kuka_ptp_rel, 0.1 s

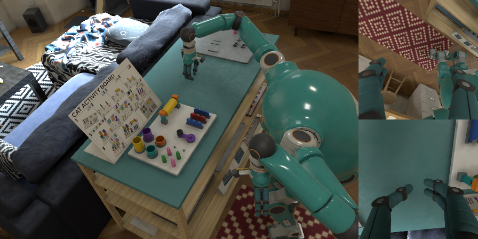R joints 103 97 -55 109 106 -98 -20, 474 -352 915, 2 2 -100, 50 87 3, 22, tips 0 -20 145, 12 19 147, -12 19 147. L joints 136 132 -61 135 -47 114 -46, 242 380 1006, 0 0 -100, 0 -100 0, 126, tips 0 75 145, 12 -74 147, -12 -74 147. Torso joints 327. Base. Camera 344 905 1923, 13 -68 -72, -99 -4 -14

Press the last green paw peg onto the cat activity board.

R: PTP_REL {A1 0.05, A2 -0.14, A3 -0.01, A4 -0.06, A5 -0.05, A6 -0.07, A7 0.07}
R: GRIP(22.3)
L: PTP_REL {A1 -0.04, A2 0.03, A3 -0.13, A4 -0.07, A5 -0.13, A6 -0.04, A7 -0.15}
SET_base({forward -2.8, left -8.1, turn_left 0.14})
